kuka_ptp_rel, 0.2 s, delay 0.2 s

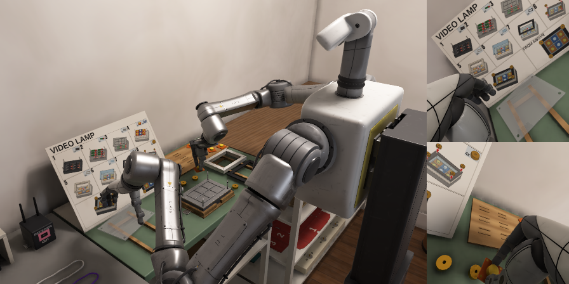R joints 66 34 -69 98 -144 95 -82, 618 -68 68, 1 -1 -100, 90 -43 1, 8, tips 15 32 135, 17 65 136, 7 48 68, -11 46 60. L joints 10 44 -11 132 30 -91 37, 541 350 122, 0 0 -100, -100 0 0, 104, tips 8 20 127, 25 -123 129, 7 -122 130, -12 -123 125. Torso joints 797. Base. Camera -246 914 830, 56 -70 -45, -78 -63 1

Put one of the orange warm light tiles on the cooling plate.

R: PTP_REL {A1 1.18, A2 -3.73, A3 -1.53, A4 1.60, A5 -0.29, A6 -0.91, A7 -2.60}
R: GRIP(0.0)
L: PTP_REL {A1 0.08, A2 0.03, A3 0.02, A4 0.05, A5 0.07, A6 -0.11, A7 0.04}
